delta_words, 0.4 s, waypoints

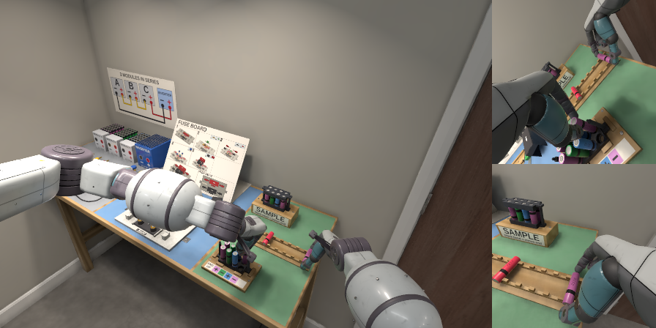R 248 733 646, -39 89 22, 51 1 86, 50, tips 22 10 153, 21 106 155, 9 54 93. L 24 665 611, -16 97 20, -67 4 -74, 4, tips 22 -41 153, 24 -74 155, 9 -56 78. Base. Camera 1622, 2 50 86, 100 -4 0

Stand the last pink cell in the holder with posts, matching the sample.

R right 0 close 7t499505500i500495500m500500500 L down 2 tipaway 0 close 4t502488497i502511497m500500500 B500500500
